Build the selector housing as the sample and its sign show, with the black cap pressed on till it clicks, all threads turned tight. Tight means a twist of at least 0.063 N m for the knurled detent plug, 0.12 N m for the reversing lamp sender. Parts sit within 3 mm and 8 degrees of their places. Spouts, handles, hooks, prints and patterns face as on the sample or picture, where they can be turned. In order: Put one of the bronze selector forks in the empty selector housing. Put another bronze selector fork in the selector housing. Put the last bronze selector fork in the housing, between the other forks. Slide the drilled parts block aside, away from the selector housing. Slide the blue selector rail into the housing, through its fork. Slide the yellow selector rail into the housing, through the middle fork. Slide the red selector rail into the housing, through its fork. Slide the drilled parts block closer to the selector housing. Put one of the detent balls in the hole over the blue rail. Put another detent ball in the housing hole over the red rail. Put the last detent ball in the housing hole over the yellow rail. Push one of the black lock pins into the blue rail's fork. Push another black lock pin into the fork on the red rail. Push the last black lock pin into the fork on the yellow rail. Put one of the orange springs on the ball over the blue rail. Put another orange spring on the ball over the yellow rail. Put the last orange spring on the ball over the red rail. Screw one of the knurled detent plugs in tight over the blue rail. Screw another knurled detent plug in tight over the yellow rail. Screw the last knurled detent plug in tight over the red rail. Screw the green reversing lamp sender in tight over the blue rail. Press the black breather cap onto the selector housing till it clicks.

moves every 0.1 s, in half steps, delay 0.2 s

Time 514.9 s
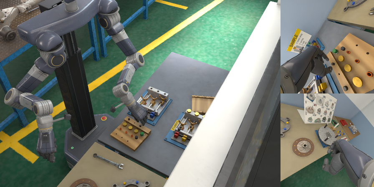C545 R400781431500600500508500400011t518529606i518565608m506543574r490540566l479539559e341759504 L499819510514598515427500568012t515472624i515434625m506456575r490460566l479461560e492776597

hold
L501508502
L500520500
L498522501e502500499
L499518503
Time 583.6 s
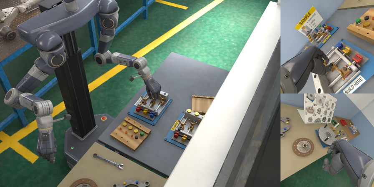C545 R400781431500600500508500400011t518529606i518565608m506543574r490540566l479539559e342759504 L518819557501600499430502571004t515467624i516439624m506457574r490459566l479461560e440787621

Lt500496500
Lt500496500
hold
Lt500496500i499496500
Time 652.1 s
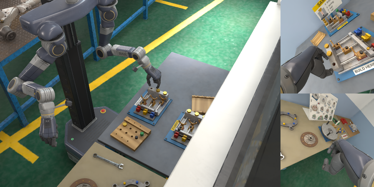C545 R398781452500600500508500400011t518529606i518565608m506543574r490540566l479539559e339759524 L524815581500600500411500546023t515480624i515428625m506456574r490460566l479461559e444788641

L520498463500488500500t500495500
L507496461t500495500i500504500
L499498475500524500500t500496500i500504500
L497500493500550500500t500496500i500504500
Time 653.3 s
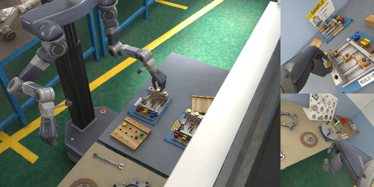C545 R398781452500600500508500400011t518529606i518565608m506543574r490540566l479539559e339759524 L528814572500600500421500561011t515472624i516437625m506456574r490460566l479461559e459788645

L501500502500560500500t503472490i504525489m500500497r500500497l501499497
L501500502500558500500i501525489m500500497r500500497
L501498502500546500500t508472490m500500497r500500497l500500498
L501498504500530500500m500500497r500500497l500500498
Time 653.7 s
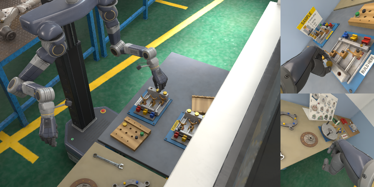C545 R398781452500600500508500400011t518529606i518565608m506543574r490540566l479539559e339759524 L528815572500600500452500587009t512471624i518438625m506456569r490460561l479460555e465787648

L501498504498522501500
L501500504498520501500i504524490m500500497r500499497l500499498
L501500502500520500500
L501500502500522500500m500500497
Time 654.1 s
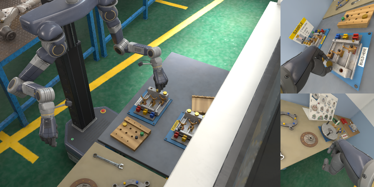C545 R398781452500600500508500400011t518529606i518565608m506543574r490540566l479539559e339759524 L528814572500600500468500595009t516471624i516438625m506456567r490460559l479460553e469786649

L498500501500538500500t503472489m500499498r499499499l500499499
L498500501500554500500
L501500502500560500500
L501500502498562501500i503525489r500498499
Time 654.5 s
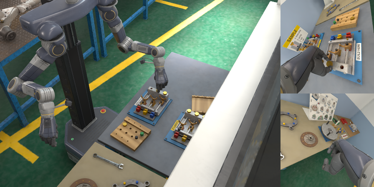C545 R398781452500600500508500400011t518529606i518565608m506543574r490540566l479539559e339759525 L528814572500600500492500600009t517470624i517438625m506455563r490458557l478458551e476784651

L499500503498562501500
L499500503500560500500t499476491i501523490
L496500501500544500500t499480493i498520492m500500499
L499500503500528500500t499477492i501522491
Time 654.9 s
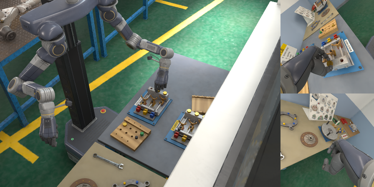C545 R398781452500600500508500400011t518529606i518565608m506543574r490540566l479539559e339759525 L529814572500600500537500593009t519470624i521437625m506455563r490457556l478458551e490778652

L501500502500522500500t499474490i505524490
L501500502500522500500t499473490i505526489
L499500503500520500500t496474490e524484495
L500498500500520500500t497474490
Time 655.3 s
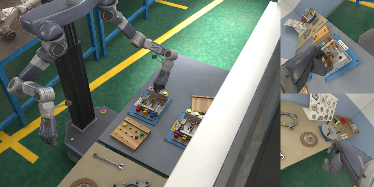C545 R398781452500600500508500400011t518529606i518565608m506543574r490540566l479539559e339759525 L528815572500600500558500582007t521469624i524439625m506455562r490457556l478458551e497774649

L507498497497520499500t499474490i502523490
L509498496497520499500
L507498497499518498500
L507498497499518498500
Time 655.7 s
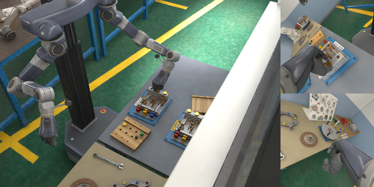C545 R398781452500600500508500400011t518529606i518565608m506543574r490540566l479539559e339759524 L527815573499600500572501570007t520468624i515438625m506455562r490457556l478458551e502770647

L506498498499518498500t496475490i504524489
L506498498497518499500
L504498499497512499500
L503498497
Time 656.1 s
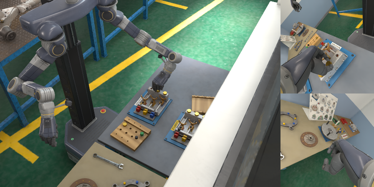C545 R398781452500600500508500400011t518529606i518565608m506543574r490540566l479539559e339759524 L528815573499600500581501559005t522467624i521439625m506455562r490457556l478458551e505767645

L503498497499500498500
hold
Lt495483494i498520492
Lt498494498i499506498
L503496497t500501500i501499500
Lt500502500i501498500
L501496497t499503500i501498500
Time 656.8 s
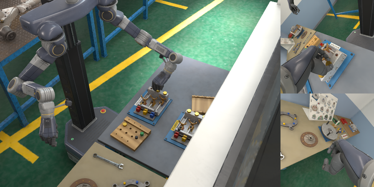C545 R398781452500600500508500400011t518529606i518565608m506543574r490540566l479539559e339759524 L528815573499600500582500557006t522467624i521439625m506455562r490457556l478458551e506767644

L500488500t499503500i501497500
L497478499500498500500t496507500i498495500m500501503r500502502l500501502
L488472490500490500500t494508500i496493500m500502507r500501504l500501503
L474474476500482500500i495496500m500502508r500502507l501502506
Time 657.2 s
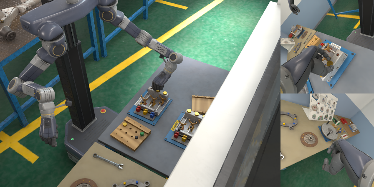C545 R398781452500600500508500400011t518529606i518565608m506543574r490540566l479539559e339759524 L528813572500600500582500557011t523471624i523435625m506455562r490457556l478458551e506767644

L458484456500468500500t496503500i496498500m500501507l500501504
L443492438500458500500i497499500m500499505r500500503l500500503e469528497
L433498431500452500500i498499500r500500502l500500502e463530493
L433502429500450500500m500499502r500500502e459532488
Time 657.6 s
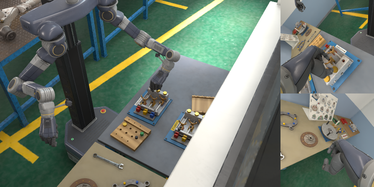C545 R398781452500600500508500400011t518529606i518565608m506543574r490540566l479539559e339759525 L523808567500600500573500568021t517479624i517429625m506458571r490459562l478460556e503769644

L432506427500448500500e459530483
L432506427498448501500r500500502l501500501
L432506427497450499500r500501501
L432508427499450498500r500501501
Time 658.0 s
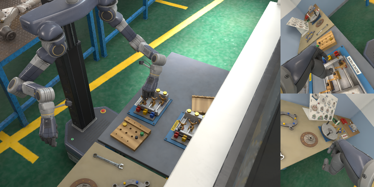C545 R398781452500600500508500400011t518529606i518565608m506543574r490540566l479539559e339759525 L509809551500600501543499590022t516479624i516428625m506456574r490459565l478460558e495776641

L432508427500448500500l500501501
L435508429498448501500
L435512429497450499500
L436518432499450498500
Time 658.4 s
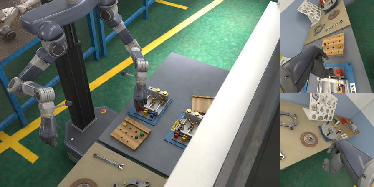C545 R398781452500600500508500400011t518529606i518565608m506543574r490540566l479539559e339759525 L494811534500600501506499600022t516479624i516428625m506456574r490460566l479461559e489780634

L443526440500456500500
L456532452500464500500
L474530471498478501500
L488524490498490501500
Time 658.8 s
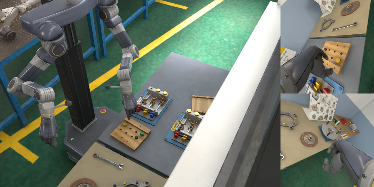C545 R398781452500600500508500400011t518529606i518565608m506543574r490540566l479539559e339759525 L480815519500600500471500596022t516479624i516428625m506456574r490460566l478461560e485779620

L498514501
L499506503
hold
hold
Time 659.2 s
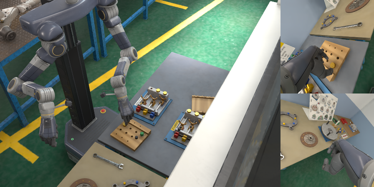C545 R398781452500600500508500400011t518529606i518565608m506543574r490540566l479539559e339759525 L477820515500600500461500592022t516479624i516428625m506456574r490460566l478461560e483779616

hold
L500506504e506498500
L500516504
L500522504499500498500
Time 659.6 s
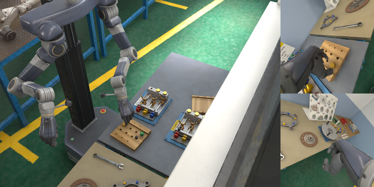C545 R398781452500600500508500400011t518529606i518565608m506543574r490540566l479539559e339759525 L476821515500600500461500592022t516479624i516428625m506456574r490460566l478461560e482779616

L500524504
L499522503
L499518503
hold
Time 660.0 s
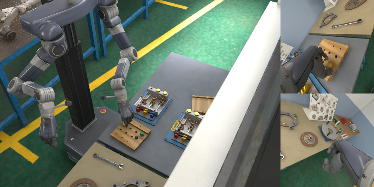C545 R398781452500600500508500400011t518529606i518565608m506543574r490540566l479539559e339759524 L476826515500600500461500592022t516479624i516428625m506456574r490460566l478461560e482779617

hold
hold
Lt499496500i499504500
hold
Li500504500
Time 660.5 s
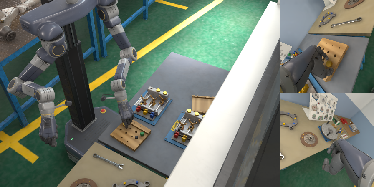C545 R398781452500600500508500400011t518529606i518565608m506543574r490540566l479539559e339759524 L476827515500600500461500592022t516479624i516428625m506456574r490460566l478461560e482780617

Lt500497500i500505500
Lt500497500
Li500505500
Lt500497500i500505500
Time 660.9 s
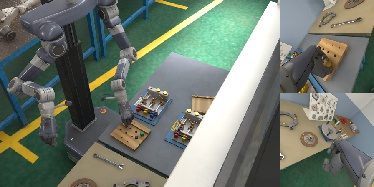C545 R398781452500600500508500400011t518529606i518565608m506543574r490540566l479539559e339759524 L476827515500600500461500592014t515474624i515434625m506456574r490460566l478461560e482780617

Lt500497501i500501500
Lt500501500i500502499
Lt500495499i501507498m500500499r500500499l501500499
Lt501489497i502513496m500500497r500500497l501500497
Lt501486496i502515496
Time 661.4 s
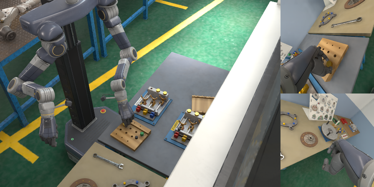C545 R398781452500600500508500400011t518529606i518565608m506543574r490540566l479539559e339759524 L476827515500600500461500592012t515473625i515436626m506456574r490460566l478461560e482780617

L499494503i502514496m500500497r500500497l501500497
L499482503t501486496i502514496m500500497r500500497l501499497
L501466504m500500497r500500497
L503452507500498500500m500500497r500500497l500500498
